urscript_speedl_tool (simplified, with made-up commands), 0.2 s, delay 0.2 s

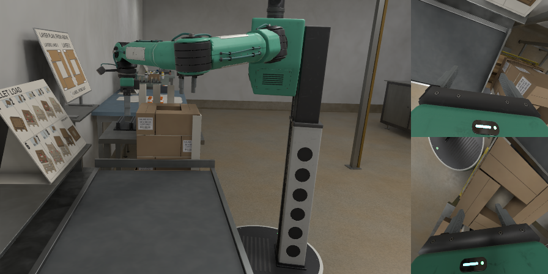R -80 199 1612, -1 100 0, -63 0 -78, 74. L -285 230 1221, -1 100 0, -23 0 97, 99. Base. Camera 1267, 1 26 97, 100 -4 0

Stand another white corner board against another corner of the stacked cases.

right: speedl(in_tool([-0.253, -0.141, -0.040, 0.00, 0.00, 0.00]), a=5)
right: rq_move(82)
left: speedl(in_tool([0.000, 0.000, 0.000, 0.00, 0.00, 0.00]), a=5)
left: rq_move(25)
set_base([0.000, 0.000, 0.00])
